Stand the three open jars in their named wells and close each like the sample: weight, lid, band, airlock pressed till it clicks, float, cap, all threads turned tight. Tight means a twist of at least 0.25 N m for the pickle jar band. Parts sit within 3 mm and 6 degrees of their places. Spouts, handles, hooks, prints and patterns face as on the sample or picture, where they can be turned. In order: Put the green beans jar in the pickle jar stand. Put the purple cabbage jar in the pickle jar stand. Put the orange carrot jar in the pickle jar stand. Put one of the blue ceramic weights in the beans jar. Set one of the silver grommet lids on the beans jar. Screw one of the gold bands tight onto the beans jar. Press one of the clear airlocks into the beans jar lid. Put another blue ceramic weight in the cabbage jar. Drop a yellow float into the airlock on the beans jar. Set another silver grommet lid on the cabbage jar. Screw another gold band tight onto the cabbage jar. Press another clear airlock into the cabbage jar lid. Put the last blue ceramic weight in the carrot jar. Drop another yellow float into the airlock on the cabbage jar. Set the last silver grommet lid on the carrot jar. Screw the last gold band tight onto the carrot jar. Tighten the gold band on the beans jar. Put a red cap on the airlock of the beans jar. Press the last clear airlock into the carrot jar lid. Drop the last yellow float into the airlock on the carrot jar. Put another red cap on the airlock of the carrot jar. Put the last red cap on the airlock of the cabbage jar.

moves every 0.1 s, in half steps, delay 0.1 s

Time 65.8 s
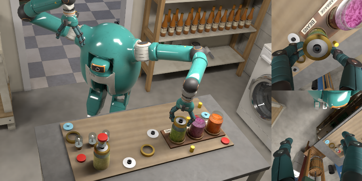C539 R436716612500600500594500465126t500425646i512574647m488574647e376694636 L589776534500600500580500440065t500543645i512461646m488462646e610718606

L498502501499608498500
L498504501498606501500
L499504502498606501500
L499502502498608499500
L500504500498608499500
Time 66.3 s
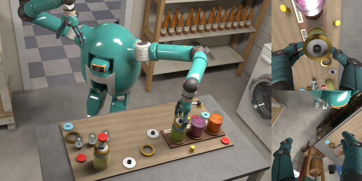C539 R436716612500600500594500465126t500425646i512574647m488574647e376694636 L589777535499600500505500400065t500543645i512461646m488462646e611718607

L500504500498608501500
L500502500498608501500
L500504500498608501500
L500504500498608501500
L500502500499608502500
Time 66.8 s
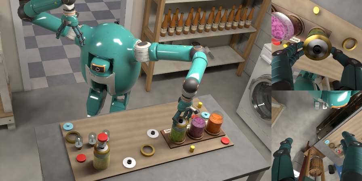C539 R436716612500600500594500465126t500425646i512574647m488574647e376694636 L589777535500600501419501441065t500543645i512460646m488462646e611718607

L500502500499608502500
L500504500499608502500e504506501
L499504498499606502500
L499502498499606502500
L499502498501608502500
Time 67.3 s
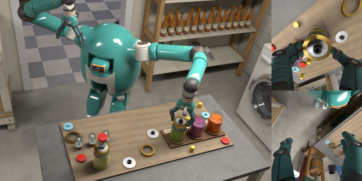C539 R436716612500600500594500465126t500425646i512574647m488574647e376695636 L590777535501600500406501535065t500543645i512460646m488462646e611719607

L499504498501608502500
L499504498501608502500
L498504499501608502500
L498502499502604501500
L498502499502590501500
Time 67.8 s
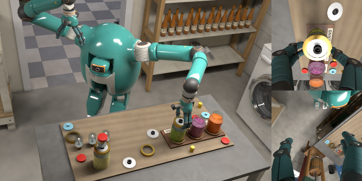C539 R436716612500600500594500465126t500425646i512574647m488574647e376694636 L590777534501600500486500599065t500543645i512460646m488462646e611719607

L498502499502568501500
L500502500502538501500
hold
L500502500502502499500
hold
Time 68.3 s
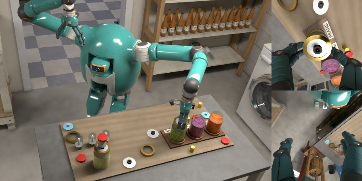C539 R436716612500600500594500465126t500425646i512574647m488574647e376694636 L590777534500600500519500598065t500543645i512461646m488462646e610718606

Lt500473495i500522496m500521496
Lt500491499i500508499m500507499
L500500500t500501500i500499500m500499500
L500500500502494501500t500502500i500498500m500498500
L500500500502486501500t500503500i500497500m500497500
L501500502500470500500t500503500i500496500m500496500
L501500502499454498500t500508500i500491500m500489500
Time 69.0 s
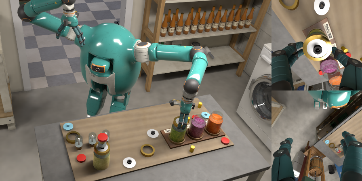C539 R436716612500600500594500465126t500425646i512574647m488574647e376694636 L590777534500600500508500600073t500547645i512457646m488458646e610718606

L501500502500430500500t500506500m500491500
L501500502500410500500t500503500i500495500
L501500502500400500500
L499500502502398499500t500499500
L499500502502398501500
